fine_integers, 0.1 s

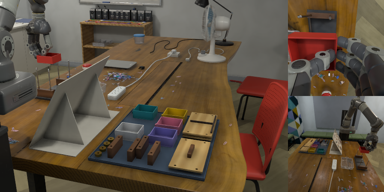R 640 234 220, 0 5 -100, 2 100 5, 0, tips 0 -12 175, 30 9 178, 0 9 177, -30 9 178. Base. Camera -765 -788 609, 89 30 -35, 32 -95 0
64042,23429,22008,344,31396,813,0,0,-1185,17501,3034,882,17770,0,903,17720,-3034,882,17772,0,0,0

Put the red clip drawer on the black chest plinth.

64380,23363,21965,330,31376,836,0,0,511,16703,3034,-2,17366,0,127,17417,-3034,-4,17367,5,0,-1
